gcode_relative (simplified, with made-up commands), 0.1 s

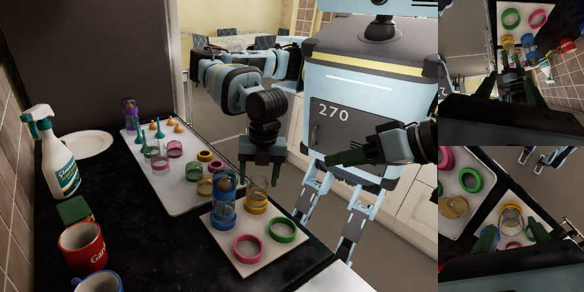R 437 -80 99, 0 0 -100, -64 77 0, 70. L 423 95 238, 7 -79 -60, 91 -20 37, 58. Base. Camera 881 214 516, -61 -60 -52, -71 71 1

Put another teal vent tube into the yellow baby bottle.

T1 G91 G1 X0.3 Y-3.5 Z12.3 A0.0 B0.0 C0.5 S69.9
